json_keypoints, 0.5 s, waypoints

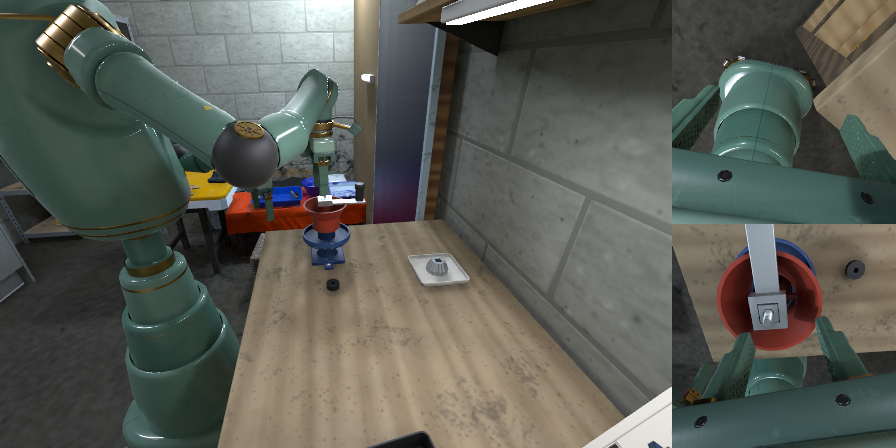R 402 -313 214, -1 0 -100, -34 -94 0, 56. L 348 -22 55, 0 0 -100, 0 -100 0, 110. Base. Camera 46 -913 473, 49 74 -46, 83 -56 -3
{"right": {"points": [402.9, -313.0, 334.3, 414.4, -276.9, 214.3, 388.6, -348.5, 214.4]}, "left": {"points": [347.9, -21.8, 174.9, 347.9, -86.6, 54.8, 347.9, 43.4, 54.9]}, "base": [0.0, 0.0, 0.000]}

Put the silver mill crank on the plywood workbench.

{"right": {"points": [417.2, -304.3, 330.3, 435.1, -270.5, 210.4, 399.1, -337.5, 210.3]}, "left": {"points": [347.5, -21.8, 176.0, 347.5, -86.8, 56.0, 347.5, 43.2, 56.0]}, "base": [-0.1, -0.4, 0.000]}
